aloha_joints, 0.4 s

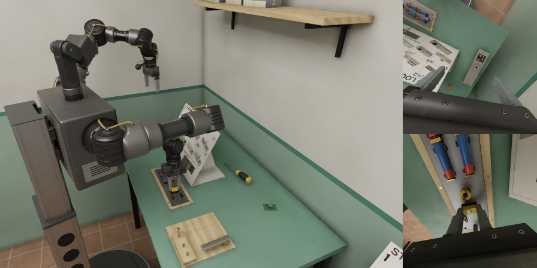R joints 92 8 -120 116 -69 -2 -60, 369 -130 33, -12 -15 -98, 97 -25 -8, 29. L joints 138 31 -134 93 -74 39 141, 538 335 365, 0 0 -100, 0 100 0, 110. Torso joints 744. Base. Camera -161 -1008 874, 54 69 -48, 79 -62 1
[2.408, 0.547, -2.332, 1.617, -1.297, 0.676, 2.460, 1.00, 1.598, 0.143, -2.089, 2.030, -1.208, -0.041, -1.054, 0.26, 0.744, 0.000, 0.000, 0.000]

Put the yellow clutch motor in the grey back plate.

[2.407, 0.547, -2.333, 1.614, -1.297, 0.676, 2.459, 1.00, 1.586, 0.214, -2.084, 2.117, -1.160, -0.185, -1.048, 0.00, 0.744, 0.000, 0.000, 0.000]
